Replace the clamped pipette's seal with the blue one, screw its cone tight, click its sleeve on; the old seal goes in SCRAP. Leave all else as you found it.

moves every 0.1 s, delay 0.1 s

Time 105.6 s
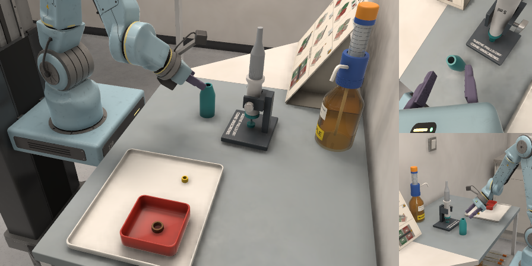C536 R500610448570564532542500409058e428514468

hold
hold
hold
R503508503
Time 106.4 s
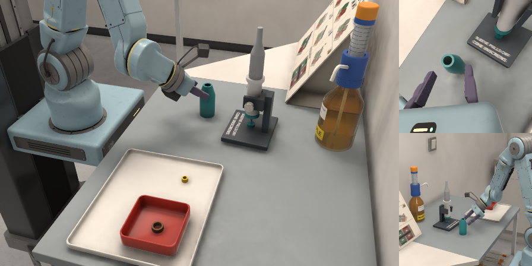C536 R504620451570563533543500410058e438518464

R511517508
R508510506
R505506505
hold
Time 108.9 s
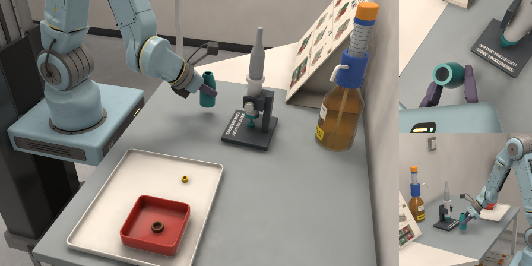C536 R508615453570563532541500409038e433516469

R509455487500508500500
R509452485500509499500
R510451483500509499500
R511451482500509500500
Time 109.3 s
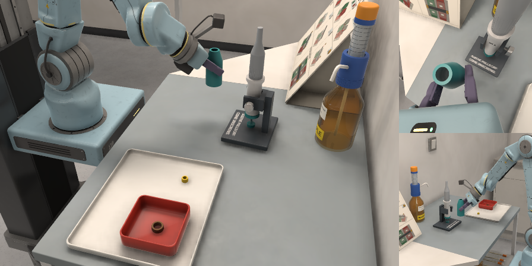C536 R511595448574563523530500405038e420512475

R512452483500509500500
R512452483500509500500
R512452482500509500500
R511457483500508500500
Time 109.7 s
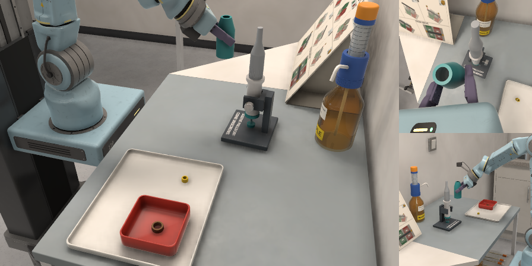C536 R516576441576564515519500402038e416512477

R510462484501507499500
R509471486500505499500
R507483490500503500500
R504492494500502500500
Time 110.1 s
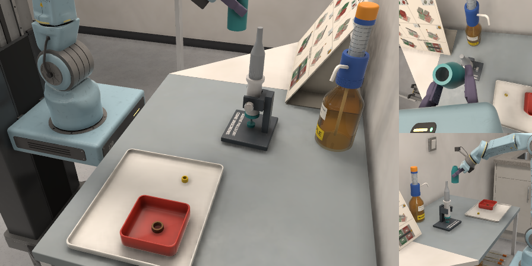C536 R521559434577564507509500400038e416512477

hold
hold
hold
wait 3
R510500501
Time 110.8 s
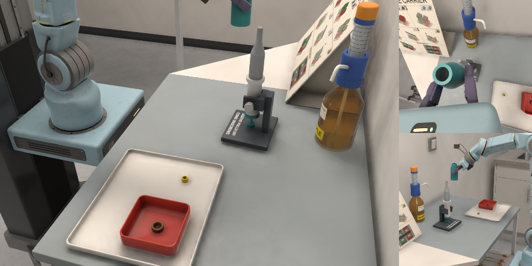C536 R521558433577564506507500400038e416512477

R520501501
R525507502
R521513502
R513522501
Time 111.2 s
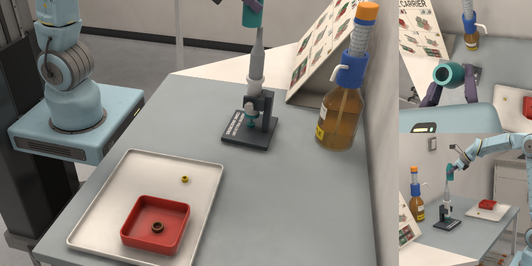C536 R528559433577564506507500400038e422513475

R504529500
R499525500
R500519500
R500515500
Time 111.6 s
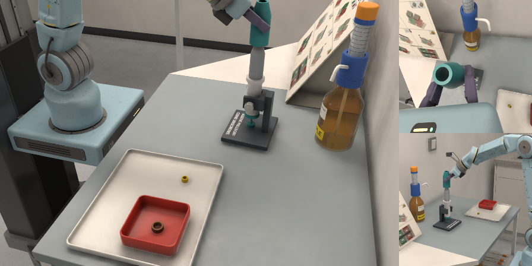C536 R532571434577564506507500400038e427514473

R500511500
R499510500
R500509500
R500505500
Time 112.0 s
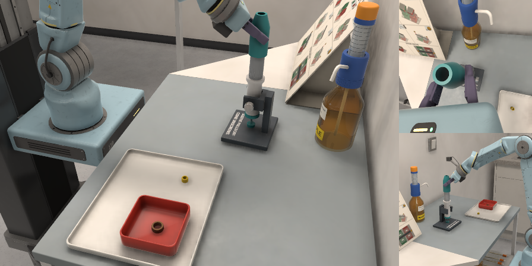C536 R532576434577563506507500400038e428514472

hold
hold
hold
R500506500
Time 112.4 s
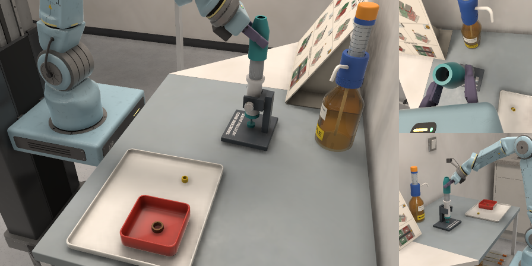C536 R532577434577564506507500400038e428514472

R500512500
R500516500
R500516500
R500515500
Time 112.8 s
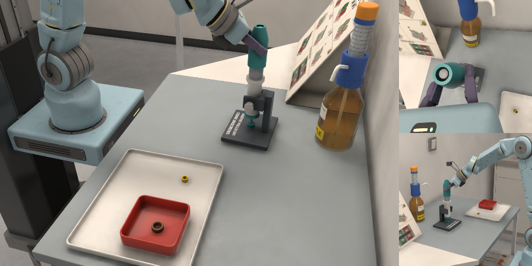C536 R532583433577563506507500400038e430515471

R500514500
R499511500
R500507500
R500506500
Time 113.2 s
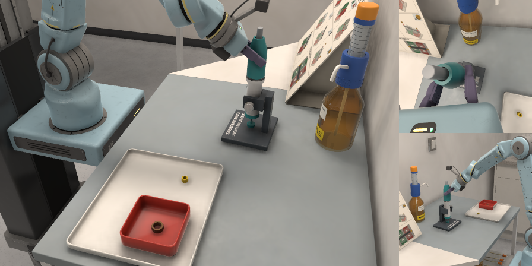C536 R532588434577563506507500400038e432515470

R500506500
R500507500
R500508500
R499509500500500501500
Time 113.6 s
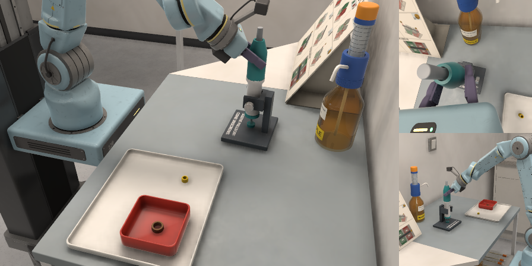C536 R532588434578563506507501400038e433515470

R499511500
hold
hold
R499512500
hold
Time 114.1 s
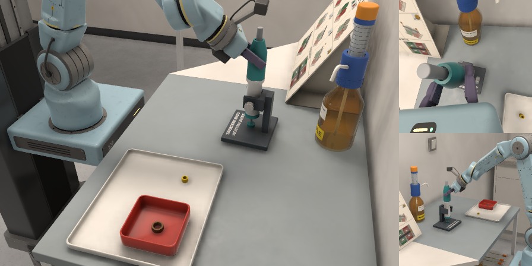C536 R532588433578562506507501400038e433515470

hold
R499508500
R499504500
R499502500
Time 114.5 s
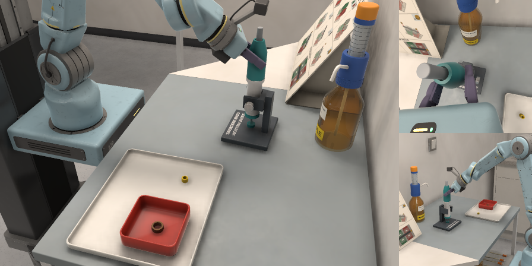C536 R532588433578562506507501400038e433515470

R499500500
R499499500
hold
hold
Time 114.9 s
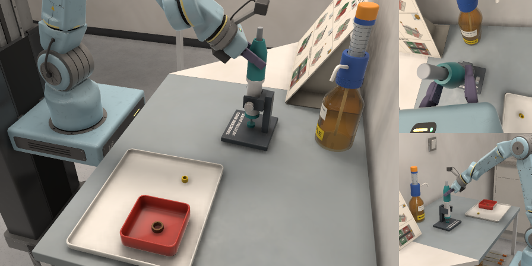C536 R532588434578563506507501400038e433515470

R499499500500500501534
hold
hold
hold
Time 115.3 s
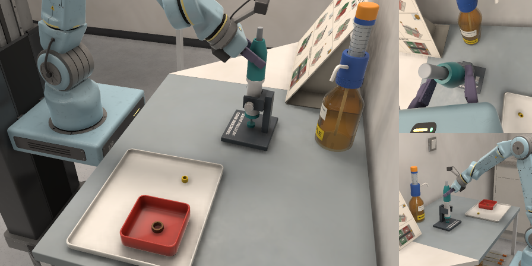C536 R532588433577563506507501400066e432515470

hold
hold
R498498499
R494494497
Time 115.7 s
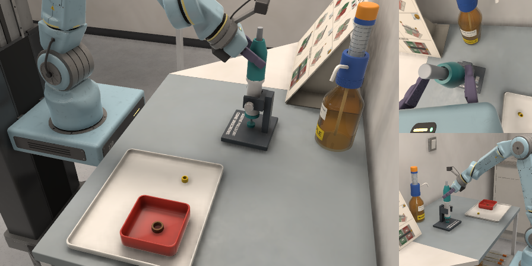C536 R531588433577563506507501400072e432515470

R487485495
R479476496
R473469497
R471465496
